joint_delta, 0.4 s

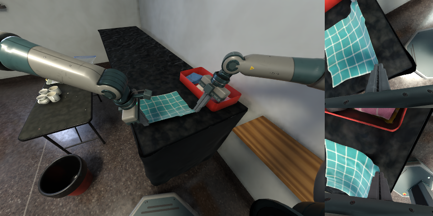R joints 100 57 -100 117 -77 70 -60, 536 -231 81, 2 32 -95, -89 -43 -16, 1. L joints 113 29 -114 132 84 -54 13, 473 36 82, 16 -27 -95, -99 -1 -16, 2. Torso joints 547. Base. Head -6 46. Camera 135 -9 524, 69 -7 -72, -10 -100 0

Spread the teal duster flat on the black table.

R495507488546466521471499 L492463493513512486464498 B500500500
